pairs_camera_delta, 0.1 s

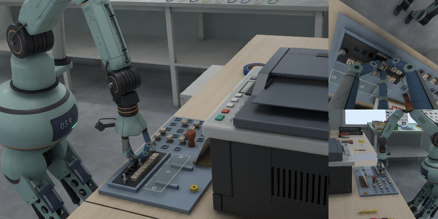R -88 141 1509, 10 89 45, 43 -45 78, 15, tips 0 -14 146, 15 8 147, -14 8 146. Base. Camera 811, -9 -90 -42

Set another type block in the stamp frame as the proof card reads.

position x=+0 y=+2 z=+1 rotation rx=-0.2 ry=+0.0 rz=+0.1 grip=-15 thumb thumb_x=+0 thumb_y=+4 thumb_z=-1 index index_x=-10 index_y=-3 index_z=-5 middle middle_x=+9 middle_y=-3 middle_z=-4 | base forward=+0 left=+0 turn_left=+0.0
